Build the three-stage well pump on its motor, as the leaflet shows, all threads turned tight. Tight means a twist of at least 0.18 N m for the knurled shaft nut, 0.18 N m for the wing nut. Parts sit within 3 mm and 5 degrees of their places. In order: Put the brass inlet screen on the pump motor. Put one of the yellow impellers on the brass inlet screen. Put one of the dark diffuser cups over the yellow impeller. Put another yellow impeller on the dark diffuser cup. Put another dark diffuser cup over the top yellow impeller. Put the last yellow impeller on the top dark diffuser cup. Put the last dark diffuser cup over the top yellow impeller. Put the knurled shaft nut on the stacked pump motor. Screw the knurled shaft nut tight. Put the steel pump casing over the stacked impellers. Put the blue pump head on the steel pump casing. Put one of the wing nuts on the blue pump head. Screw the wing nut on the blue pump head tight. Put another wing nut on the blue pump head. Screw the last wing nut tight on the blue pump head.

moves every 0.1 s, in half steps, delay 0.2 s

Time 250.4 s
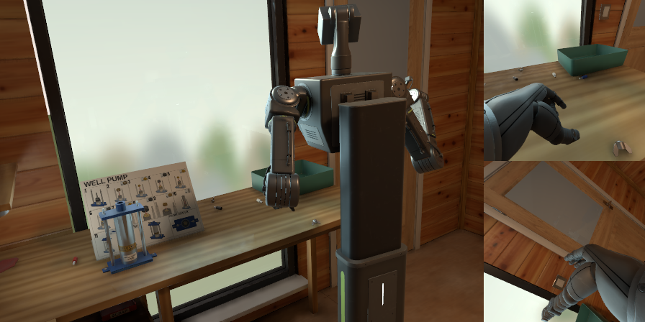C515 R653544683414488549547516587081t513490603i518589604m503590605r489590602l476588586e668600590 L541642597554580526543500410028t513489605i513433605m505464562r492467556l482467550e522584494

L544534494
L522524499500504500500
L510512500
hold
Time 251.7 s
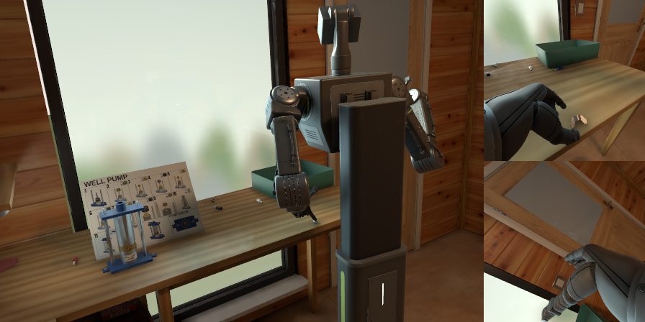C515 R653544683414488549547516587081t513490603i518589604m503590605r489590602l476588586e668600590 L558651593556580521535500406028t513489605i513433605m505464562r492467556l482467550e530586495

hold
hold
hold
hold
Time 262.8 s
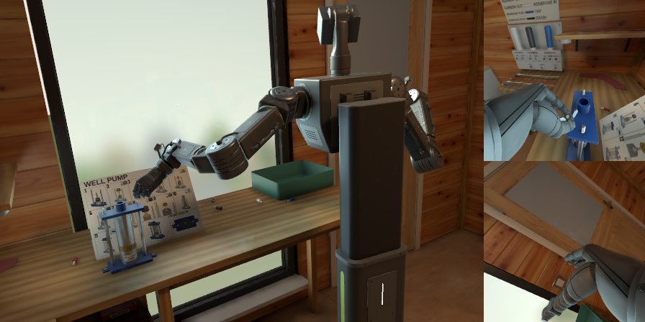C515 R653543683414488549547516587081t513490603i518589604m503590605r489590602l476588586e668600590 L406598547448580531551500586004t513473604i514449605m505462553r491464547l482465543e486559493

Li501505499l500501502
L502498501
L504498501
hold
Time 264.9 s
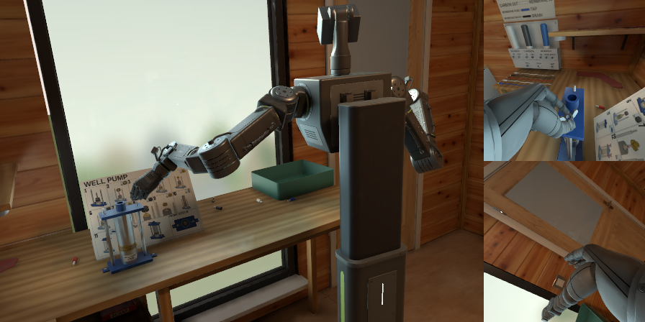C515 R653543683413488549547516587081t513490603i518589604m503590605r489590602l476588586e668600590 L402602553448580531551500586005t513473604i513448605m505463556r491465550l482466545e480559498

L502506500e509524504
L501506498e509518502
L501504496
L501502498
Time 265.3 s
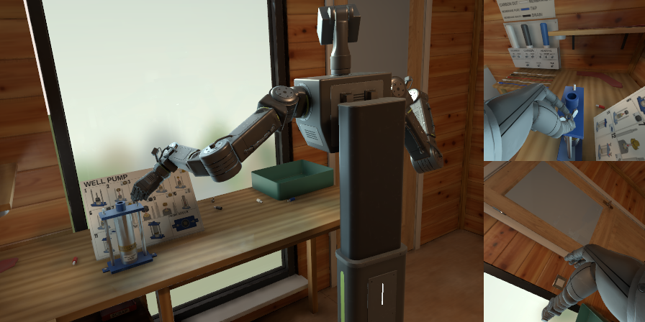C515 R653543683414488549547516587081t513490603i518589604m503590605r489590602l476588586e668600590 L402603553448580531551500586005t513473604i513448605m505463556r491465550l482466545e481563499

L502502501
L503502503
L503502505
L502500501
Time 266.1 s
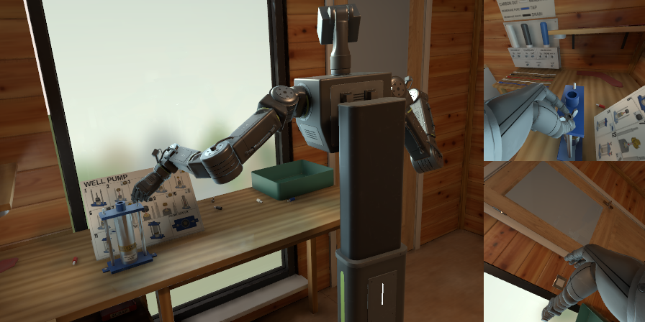C515 R653543683413488549547516587081t513490603i518589604m503590605r489590602l476588586e668600590 L402604553448580531551500586005t513473604i513448605m505463556r491465550l482466545e482563499

L502500500
hold
L502500500
hold
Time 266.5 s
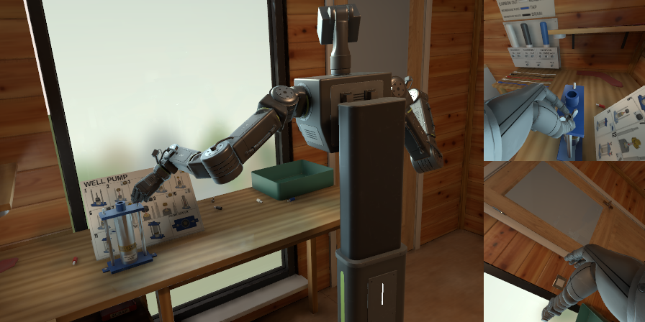C515 R653543683414488549547516587081t513490603i518589604m503590605r489590602l476588586e668600590 L402605553448580531551500586005t513473604i513448605m505463556r491465550l482466545e482564499

hold
L502504500
L502508500
L502510500
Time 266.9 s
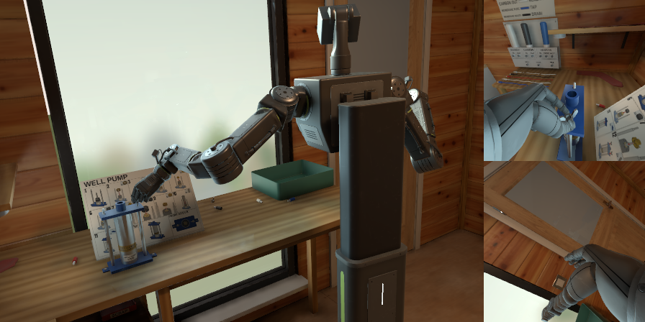C515 R653543683414488549547516587081t513490603i518589604m503590605r489590602l476588586e668600590 L402605553448580531551500586005t513473604i513448605m505463556r491465550l482466545e482564499

L500512500
hold
Lt500497499i500504499
Lt500499500i500501500
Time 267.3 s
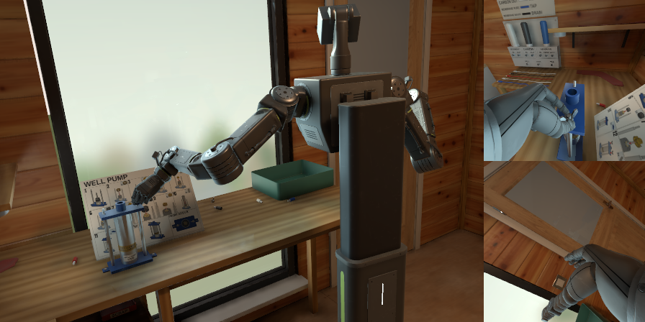C515 R653543683413488549547516587081t513490603i518589604m503590605r489590602l476588586e668600590 L402607553448580531551500586005t513473604i513448605m505463556r491465550l482466545e482564500

Lt500501500i500499500
Lt500502500i500499500
Lt500502500i500498500
Lt500503500i500497500
Lt500506500i500494500m500500501r500500501l500500501
Lt500509500i500492500m500501503r500501502
Lm500501504r500502503l500500501
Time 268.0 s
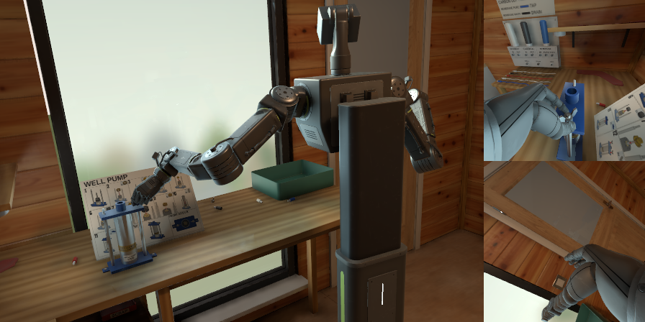C515 R653543683414488549547516587081t513490603i518589604m503590605r489590602l476588586e668600590 L402607553448580531551500586011t513476604i513444605m505462556r491465550l481466546e482564500

Lm500500504l500500501
Lm500500504r500501502
Lr500500502l501500501
L502498500498500499500l501500501
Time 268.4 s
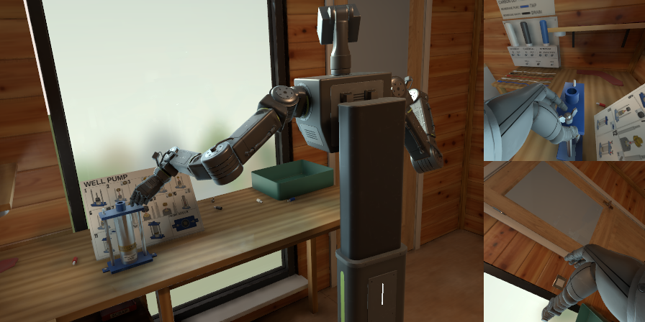C515 R653543683414488549547516587081t513490603i518589604m503590605r489590602l476588586e668600590 L402607553448580531551500586020t513483604i513438605m505463561r491467553l481466547e482564500

L500496498493500489500e476466504
L498494499487500478500r500500501l500500501e447416510
L496496501483500469500l500500501e435396519
L497500503486502475500l500500501
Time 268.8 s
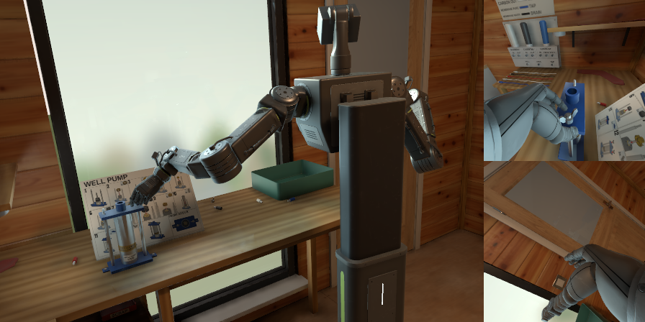C515 R653543683414488549547516587081t513490603i518589604m503590605r489590602l476588586e668600590 L402606552452583529551500586021t513484604i513438605m505463562r492467555l482466548e479560500

L499500504490502484500l500500501
hold
hold
hold
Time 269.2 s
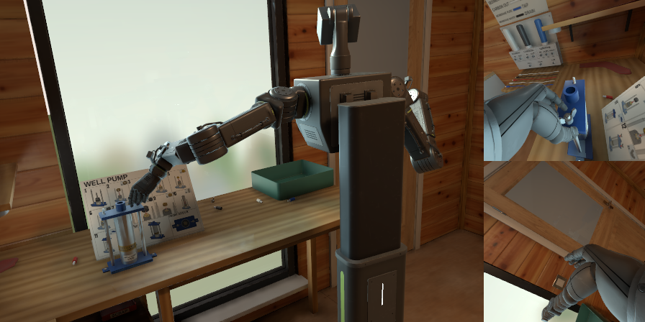C515 R653543683413488549547516587081t513490603i518589604m503590605r489590602l476588586e668600590 L402607553462589523552500586021t513484604i513438605m505463562r492467555l482466549e473550502

hold
hold
L500498500499512496500
L500498500496526493500e515510486
L500496498493538489500e525524482
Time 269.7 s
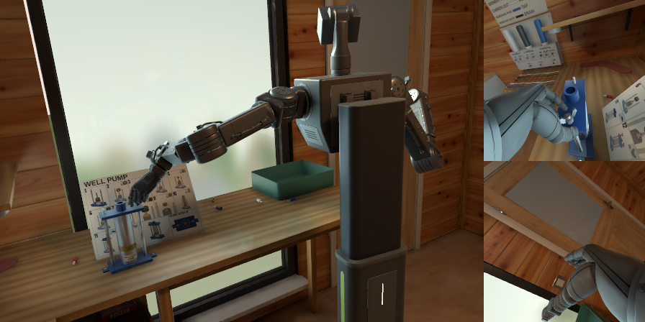C515 R653543683413488549547516587081t513490603i518589604m503590605r489590602l476588586e668600590 L402607553463590523552500585021t513484604i513438605m505463562r492467555l482466549e473550503

L500496498491542490500e530536481
L498494499489546488500e529540485
L498496499487546489500e526540490
L498496500485546489500e523540495
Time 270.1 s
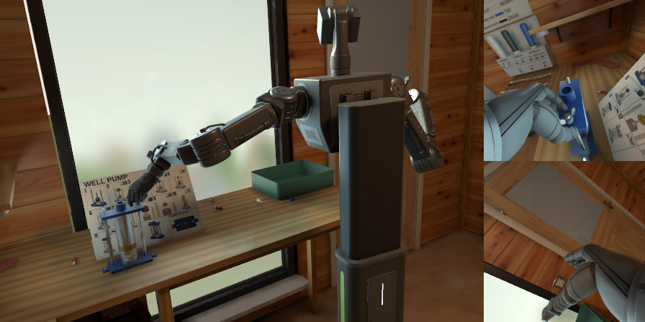C515 R653543683413488549547516587081t513490603i518589604m503590605r489590602l476588586e668600590 L402606553473593526568500573021t513484604i513438605m505463562r492467555l482466549e477554500

L498496500485546489500e520538499
L499496502483546490500e513528501
L499496502481546490500e509522504
L499496502480544492500
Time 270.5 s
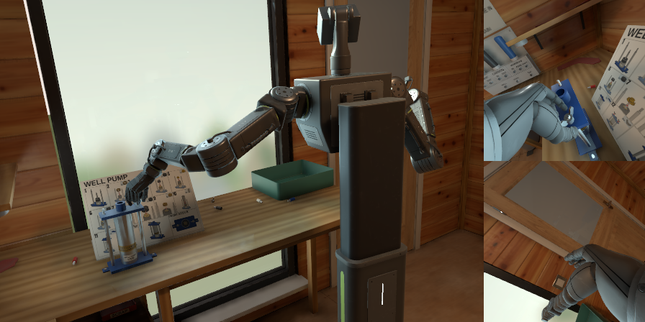C515 R653543683413488549547516587081t513490603i518589604m503590605r489590602l476588586e668600590 L401606553486596523585500553021t513484604i513438605m505463562r492467555l482466549e480560499

L499496502478544493500e499504504
L500496502478544493500e497504505
L500496502476542493500
L500496502476538495500
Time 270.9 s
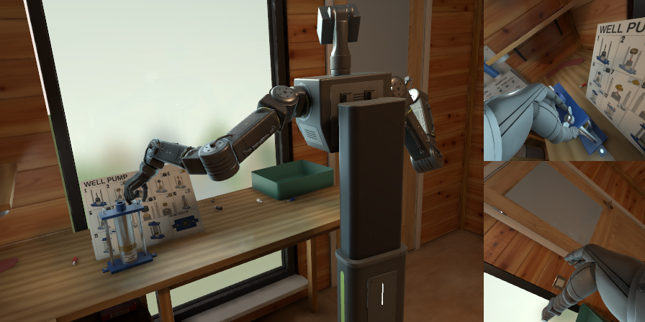C515 R653543683413488549547516587081t513490603i518589604m503590605r489590602l476588586e668599590 L401606553494599516594500533021t513484604i513438605m505463562r492467555l482466549e480561500

L500496502479534497500e493494504
hold
L500498502494512499500
hold
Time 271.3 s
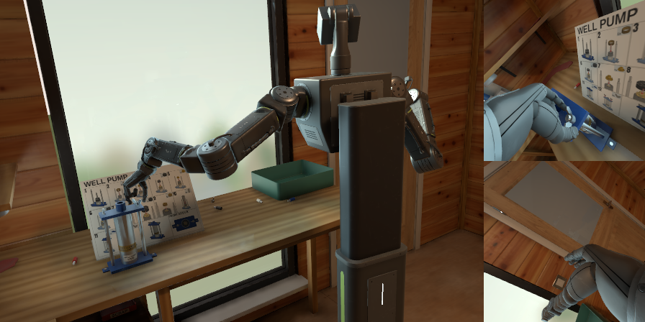C515 R653543683413488549547516587081t513490603i518589604m503590605r489590602l476588586e668600590 L401605553500600503599500512021t513484604i513438605m505463562r492467555l482466549e479560500

hold
hold
L507496504
L514494509
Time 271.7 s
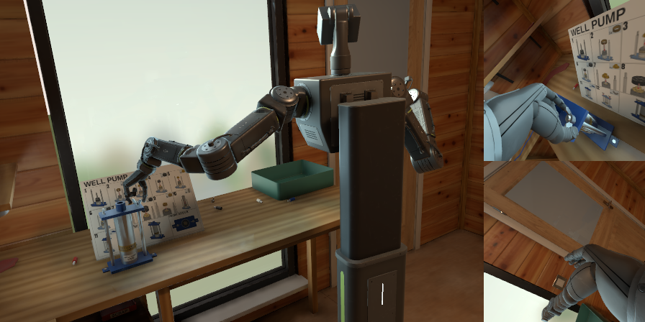C515 R653543683413488549547516587081t513490603i518589604m503590605r489590602l476588586e668600590 L401605553500600500600500506021t513484604i513438605m505463562r492467555l482466549e479561501

L520494516
L523496521
L528498524
L533498519i500504499
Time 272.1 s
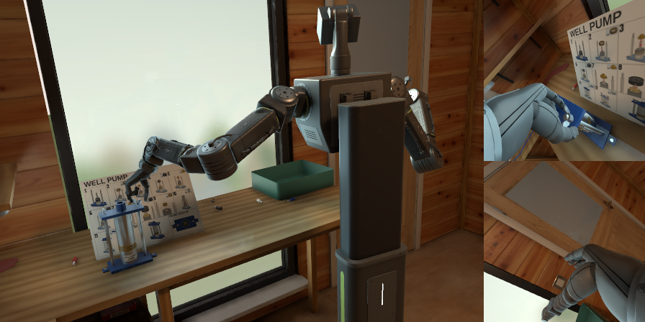C515 R653543683413488549547515587081t513490603i518589604m503590605r489590602l476588586e668600590 L403605554500600500600500507022t513484604i513435606m505463562r492467555l482466549e479561501

L537498508
L536498496i500505499
L533498484i500506500
L527498475i500507500
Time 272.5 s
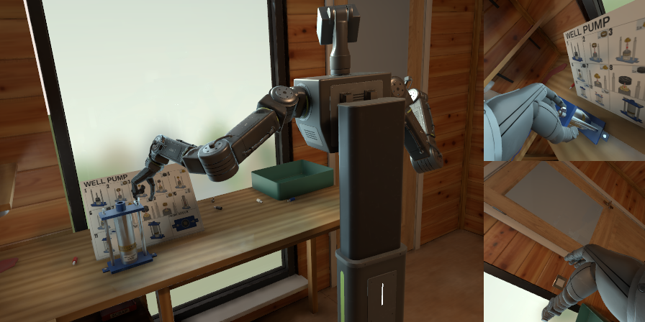C515 R653543683413488549547516587081t513490603i518589604m503590605r489590602l476588586e668600590 L408605557500600500600500507023t513484604i512434605m505463562r492467555l482466549e481562499

L517498467i500507500
L506498466
L492500467
L481500470e503492493
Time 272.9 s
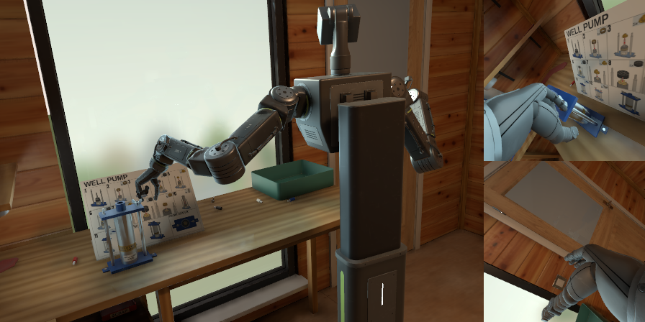C515 R653543684414488549547516587081t513490603i518589604m503590605r489590602l476588586e668600590 L411605554500600500600500506020t513484604i513440605m505463562r492467555l482466549e484563497

L472502478
L468500487i499497500
L467500501i499496500
L468500514i499494500
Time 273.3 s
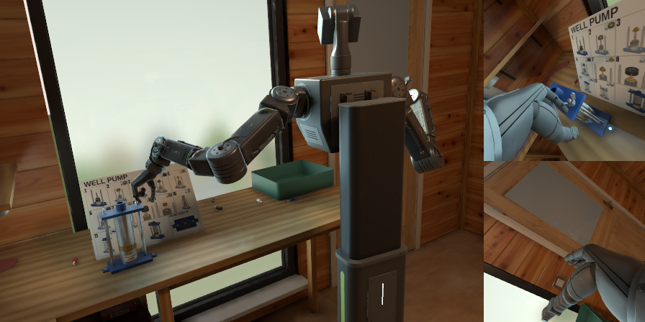C515 R653544683414488549547516587081t513490603i518589604m503590605r489590602l476588586e668600590 L408605549500600500600500506018t513484604i513444605m506463562r492467555l482466549e485562496

L474502522i499493500
L483502531i499492500
L496500534i500493501
L506500536i500495501
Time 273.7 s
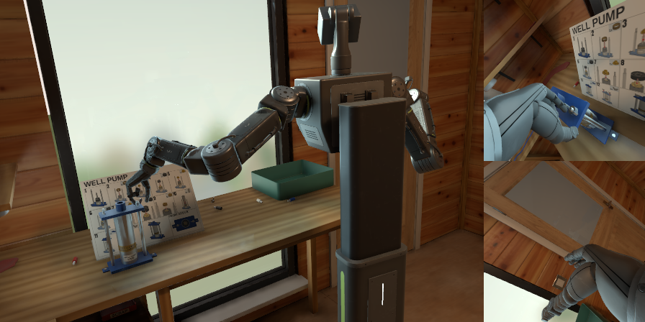C515 R653543683413488549547516587081t513490603i518589604m503590605r489590602l476588586e668600590 L404605551500600500600500507019t513484604i512440605m506463562r492467555l482466549e482562498

L519500530i501497501
L528498522
L533498511i502502500
L537498500i502504500
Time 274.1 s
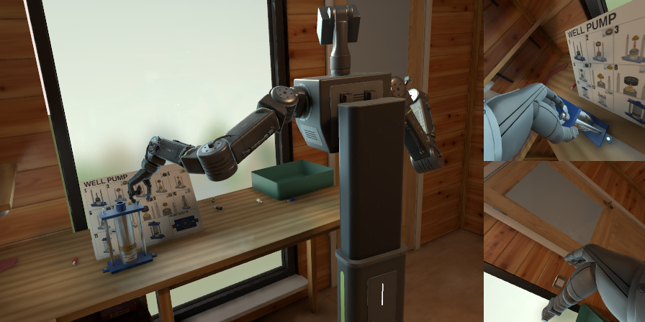C515 R653543683413488549547515587081t513490603i518589604m503590605r489590602l476588586e668600590 L405605557500600500600500507024t513484604i512432606m506463562r492467555l482466549e479562501

L534498488i501506500e522500480
L530498479i501508499
L520498471i500509499
L510500465i500509499
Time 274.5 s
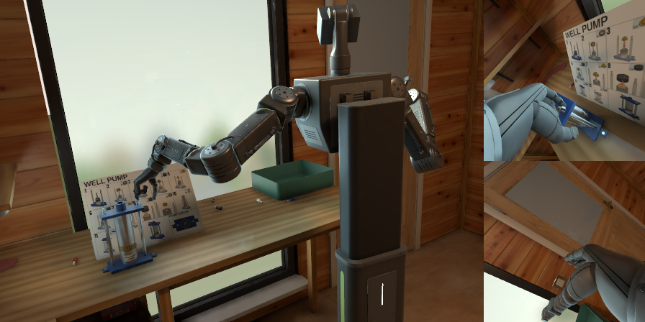C515 R653543683414488549547516587081t513490603i518589604m503590605r489590602l476588586e668600590 L410605556500600500600500506024t513484604i514432606m506463562r492467555l482466549e482562498

L498500464i499507499
L486500466
L474500475
L468500485i499499500
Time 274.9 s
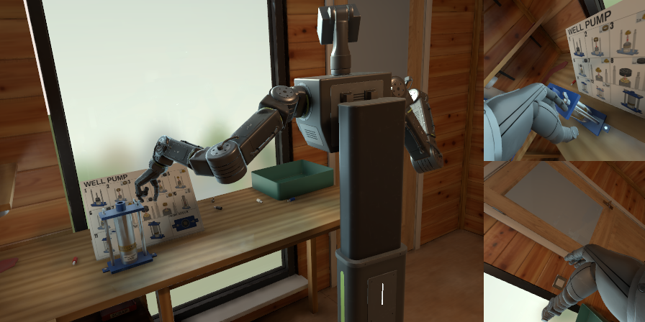C515 R653544684414488549547516587081t513490603i518589604m503590605r489590602l476588586e668600590 L411605552500600501600500506019t513484604i514441605m506463562r492467555l482466549e485563496

L465500498i498497501
L467500510i498495501
L474502520i498493501
L482502527i499492501
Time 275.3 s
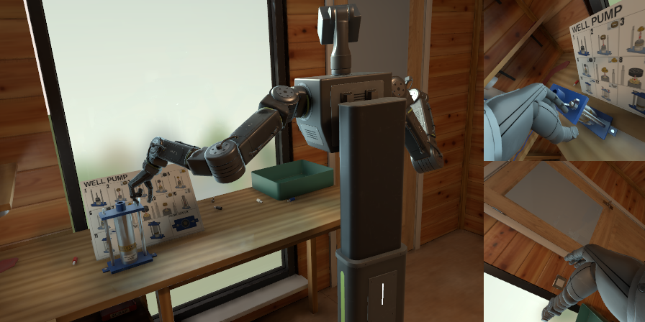C515 R653543683413488549547516587081t513490603i518589604m503590605r489590602l476588586e668599590 L406605550500600500600500506018t513484604i513444604m506463562r492467555l482466549e483562497

L491502533i499492501
L502500534i500493501e482492512
L516500531
L526498525
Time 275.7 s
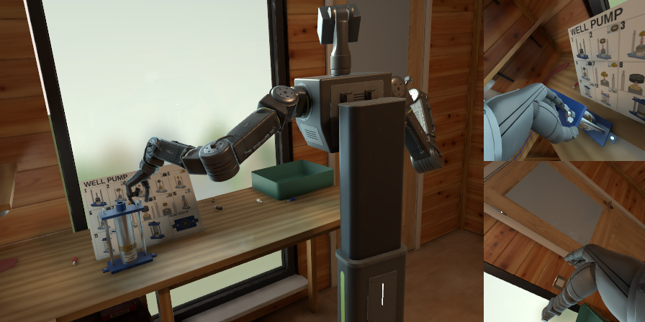C515 R653543683413488549547515587081t513490603i518589604m503590605r489590602l476588586e668600590 L403605554500600500600500507022t513484604i511435606m506463562r492467555l482466549e479562500

L534498515i501501500
L538498504i502504500
L535498492i502506500
L530500481i502508500
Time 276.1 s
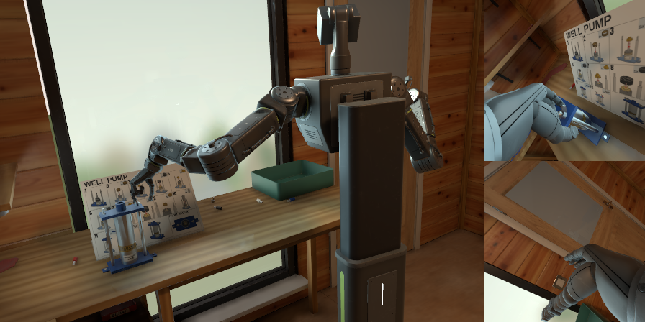C515 R653543683413488549547515587081t513490603i518589604m503590605r489590602l476588586e668600590 L408605557500600500600500507025t513484604i512430606m506463562r492467555l482466549e480562500

L522498472i501509499
L512500464i500510499
L500498463i499508499
L488500466i499505499
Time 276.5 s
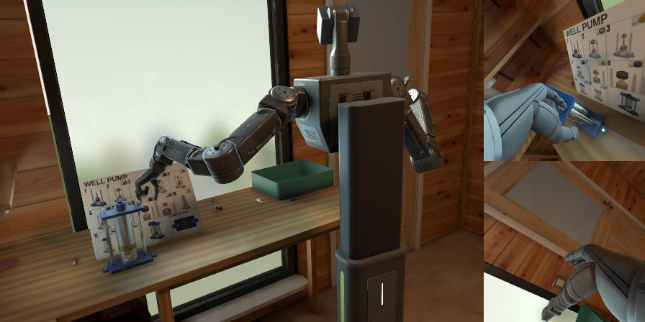C515 R653543684414488549547516587081t513490603i518589604m503590605r489590602l476588586e668600590 L411605554500600501600500506021t513484604i514437605m506463562r492467555l482466549e484563497

L477500472e499492496
L469502483i499499500
L466500496i499497500
L467500508i498495501
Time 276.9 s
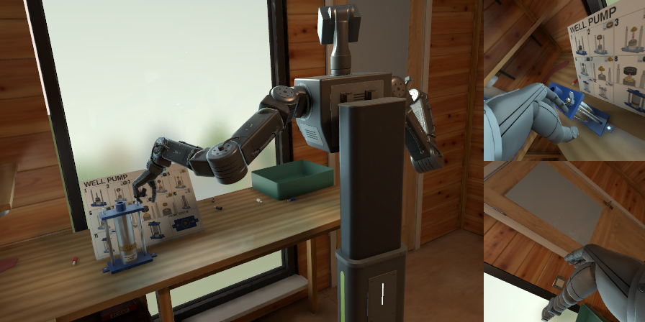C515 R653544683414488549547516587081t513490603i518589604m503590605r489590602l476588586e668600590 L409605549500600500600500506018t513484604i514444604m506463562r492467555l482466549e485562496

L472500519i498493501
L479502525i498492501
L491502531i499492501
L499500533i500493501
